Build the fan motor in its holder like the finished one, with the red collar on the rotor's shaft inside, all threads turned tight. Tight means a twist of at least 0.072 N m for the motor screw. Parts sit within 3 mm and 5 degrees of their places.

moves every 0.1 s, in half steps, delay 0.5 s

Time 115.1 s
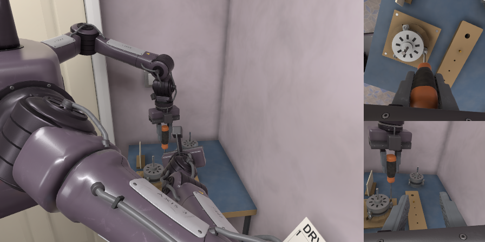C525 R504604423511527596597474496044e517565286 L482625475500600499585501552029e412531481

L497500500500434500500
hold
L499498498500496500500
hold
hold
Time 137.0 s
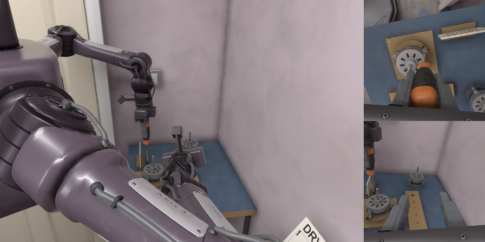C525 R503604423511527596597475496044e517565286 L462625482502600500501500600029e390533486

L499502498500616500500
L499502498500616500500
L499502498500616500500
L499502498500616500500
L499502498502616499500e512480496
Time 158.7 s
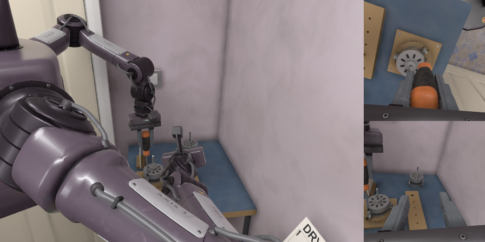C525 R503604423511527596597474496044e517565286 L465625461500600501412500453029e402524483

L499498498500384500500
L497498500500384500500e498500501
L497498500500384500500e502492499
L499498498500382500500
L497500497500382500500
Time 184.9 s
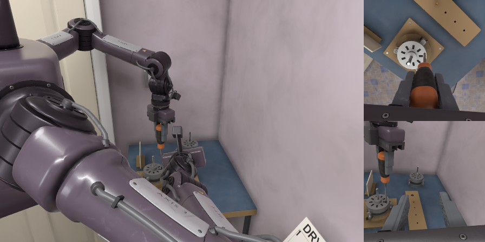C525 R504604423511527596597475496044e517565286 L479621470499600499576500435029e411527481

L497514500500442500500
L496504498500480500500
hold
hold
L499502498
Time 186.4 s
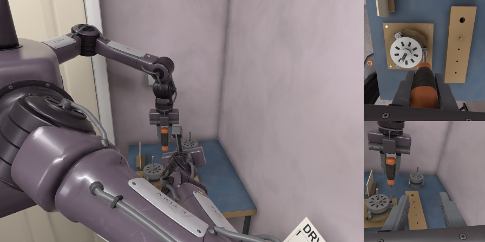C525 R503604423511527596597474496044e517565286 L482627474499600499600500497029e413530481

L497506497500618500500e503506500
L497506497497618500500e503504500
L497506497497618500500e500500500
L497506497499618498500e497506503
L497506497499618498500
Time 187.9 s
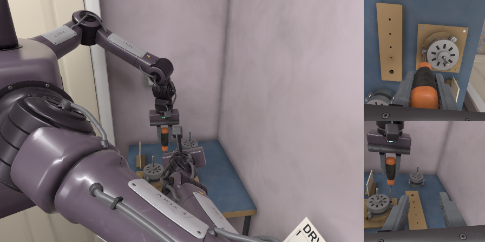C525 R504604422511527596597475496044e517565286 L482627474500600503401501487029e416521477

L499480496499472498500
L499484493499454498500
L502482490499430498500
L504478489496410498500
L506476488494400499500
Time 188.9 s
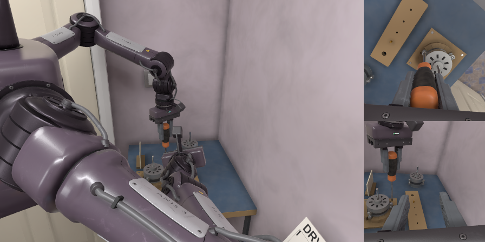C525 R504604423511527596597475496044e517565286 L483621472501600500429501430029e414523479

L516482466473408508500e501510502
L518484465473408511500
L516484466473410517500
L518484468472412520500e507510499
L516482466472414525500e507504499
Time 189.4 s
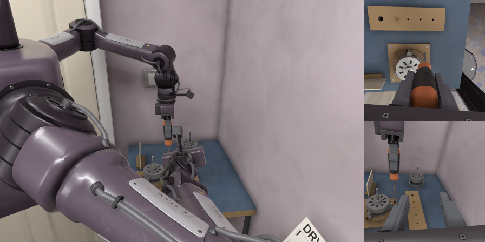C525 R503604423511527596597475496044e517565286 L486616466503599489516489402029e413527480

L516480466471414528500
L516482466469416532500
L516482466468416533500
L516482466468418536500e507514497
L515482467467422542500e513512497
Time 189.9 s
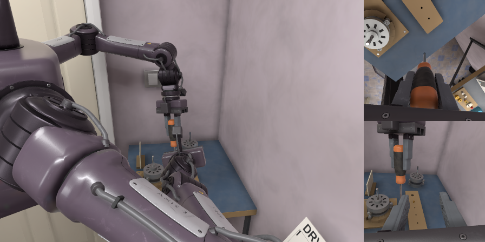C525 R503604423511527596597475496044e517565286 L492612457508595469586478455029e412531481

L516480466467424545500e515524496
L516482466466426548500e513528497
L516482469465430549500e512518496
L513482472466436548500e510520497
L508486478475454536500e509518498
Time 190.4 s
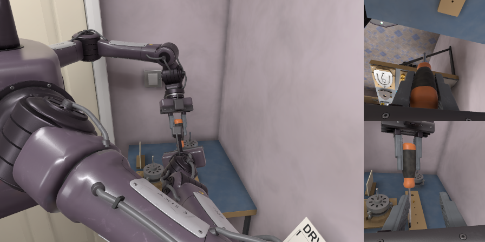C525 R504604423511527596597475496044e517565286 L497607448512586450593507536029e413536482

L503494485485472523500
L501494492493486511500
L497496497498496504500
hold
hold
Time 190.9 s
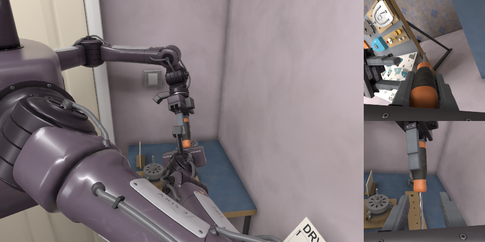C525 R504604423511526596597475496044e517564286 L502602440516573434538557573029e415542481

R497498512498502501500
R497498525
R500504538
R502510544
R501510540
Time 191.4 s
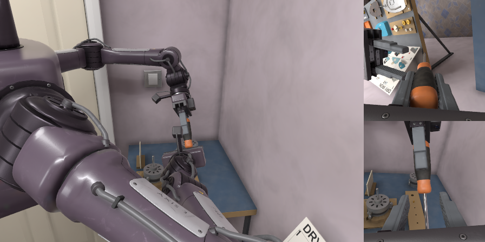C525 R504604423511527596597475496044e517565286 L503601438517570431521566572029e415544481

R500506528501500502460
R498502514501500502460
R497500500500500500460
hold
hold
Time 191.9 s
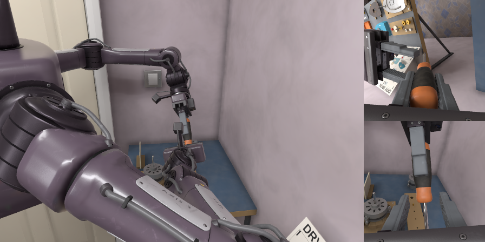C525 R504605431512527595597475495044e519568293 L503601438517570431521566572029e415544481

R497498500500500500467
hold
hold
L497500497500500500521
hold
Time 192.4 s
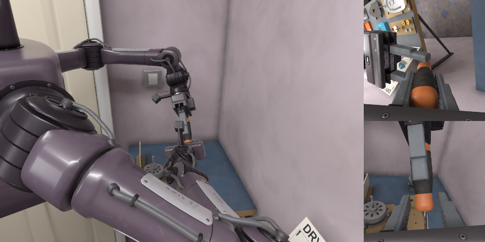C525 R504606435512527596597476495033e520570297 L503601438517570431521566572029e415544481

hold
hold
hold
hold
R499500498 L497496500
L495490507
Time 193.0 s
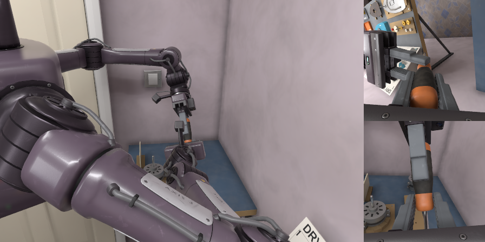C525 R504606435512527595597476495026e520570297 L503601438517570431521566572029e415544481

L494480515e503478500
L490466529e500462503
R499498498 L485452543e497450500
R503506500497504503500 L484442551e494436499
R508520504492510509500 L483440552e498430491
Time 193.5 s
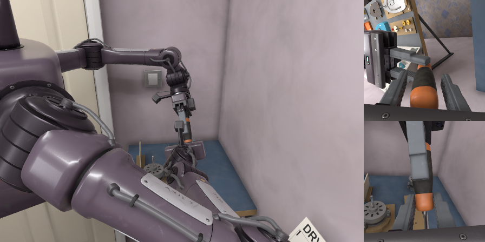C525 R504606435512527596597476495026e520570297 L503601438517570431521566572050e415544481

R518538506485518520500 L483438549e503436488
R529554507478526528500 L487442544e510446484
R536564510475534530500 L491456530e512460486
R537572511475540533500 L493472516e508470488
R537574511475542533500 L494488505
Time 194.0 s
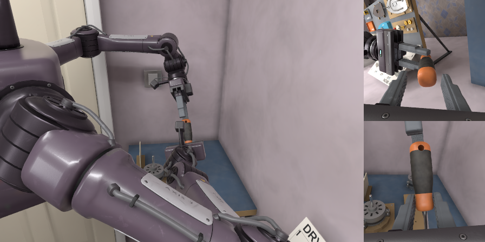C525 R505608435513529595597478493026e520570297 L500589449517570431521566572050e413533481

R537572508475544530500
R539570507476548527500 L497500497
R537570508477550526500
R537570508480552523500
R536570507482554519500
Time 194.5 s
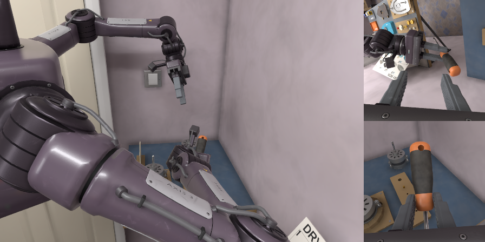C525 R515625438528554579594501466026e520575307 L498577459517570431521566572050e412520479

R535568505483554517500
R537568504483554514500
R537566504483556511500
R532564505485554507500
R522560502488538502500
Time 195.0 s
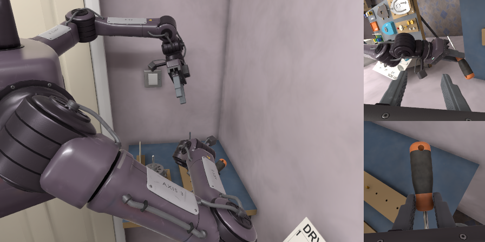C525 R526646441542577548566510426026e514587326 L498577459517570431521566572050e412519478

R513556500494522499500
R509542498499510498500
R505526496
R501516494
R499510496
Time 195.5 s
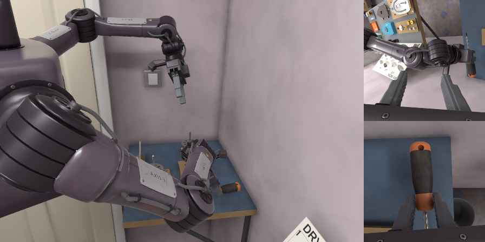C525 R535665443548587511520501402026e500593350 L498577459517570431521566572050e412519479

hold
hold
hold
hold
hold
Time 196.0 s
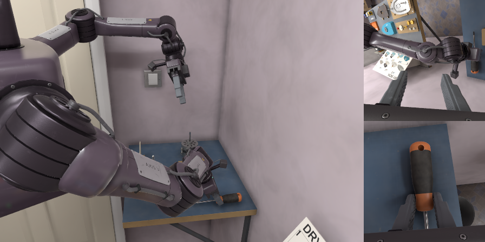C525 R537675443549587506513499401026e495591359 L498577459517570431521566572050e412519479

L499498496
hold
L501500494
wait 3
R499498496500500500500
hold
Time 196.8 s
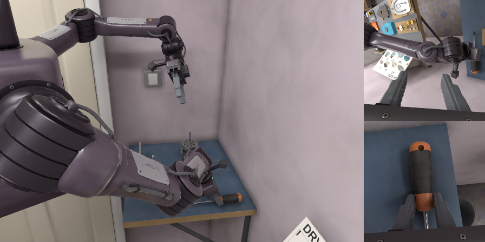C525 R537675443550587506513499401026e495591359 L498577459517570431521566572050e412519478

hold
hold
L498498494
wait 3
R499498496500500500514
hold
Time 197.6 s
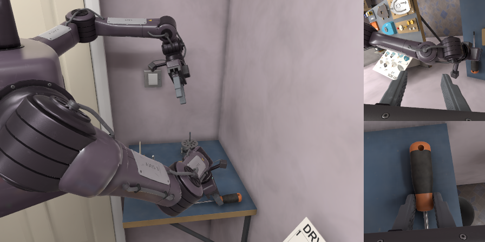C525 R537675443550587506513499401026e495591359 L498577459517570431521566572050e412519478

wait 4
R497494497
R492488496
R486480496
R478462495
R469444494
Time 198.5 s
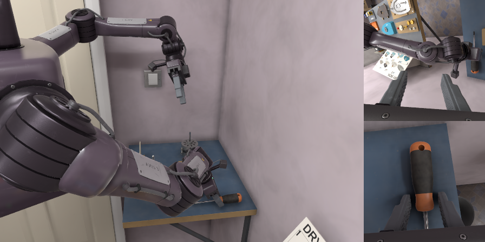C525 R537675443550587505513499401040e495591359 L498577459517570431521566572050e412519479

R465430492
R464424490
R467426493
R469436494
R478454495
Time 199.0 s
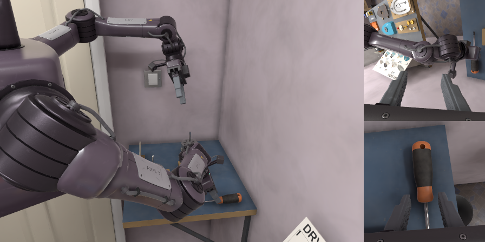C525 R533669443550587506513499401040e496592356 L498577459517570431521566572050e412519479

R488472494
R495486497
hold
hold
hold
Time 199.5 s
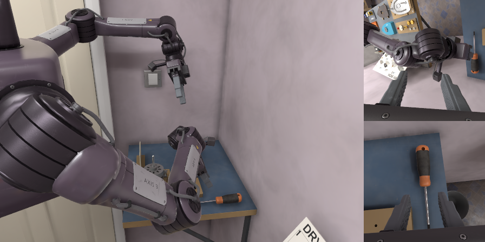C525 R524650442550587506513499401040e495597351 L498577459517570431521566572050e412519479

hold
hold
R499498496
hold
R501498494
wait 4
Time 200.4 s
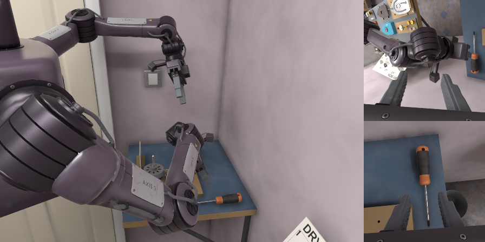C525 R523648442550587505513499401040e493598351 L498577459517570431521566572050e412519479

hold
hold
hold
hold
hold
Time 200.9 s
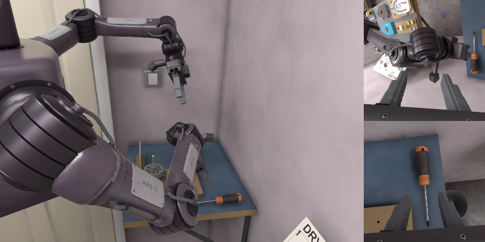C525 R523648441550587505513499401040e493598351 L498577459517570431521566572050e412519479

hold
hold
hold
hold
hold
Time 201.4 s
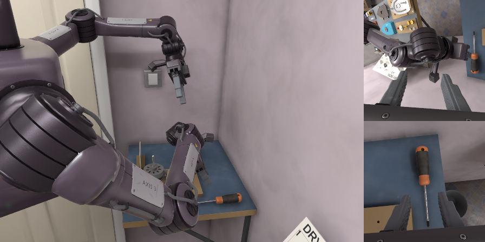C525 R523648441550587505513499401040e493598351 L498577459517570431521566572050e412519479

done
